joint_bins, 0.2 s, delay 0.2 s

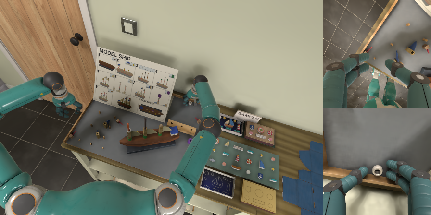R joints 112 63 -97 45 110 -73 -84, 685 -419 831, 13 0 -99, 3 100 1, 35, tips 0 -27 146, 12 26 147, -12 25 147. L joints 130 76 -83 103 -70 93 -20, 499 214 984, 0 0 -100, 23 -97 0, 29, tips 0 24 145, 12 -23 147, -12 -23 147. Torso joints 376. Base. Camera -24 -143 1839, 55 -8 -83, -2 -100 8

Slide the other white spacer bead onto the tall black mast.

128 128 128 128 128 128 128 59 128 131 128 128 124 128 128 124 128 128 128 128 128 128 128 128 60 128 128 128 128 128 128 128 128 128 128 128 128 128
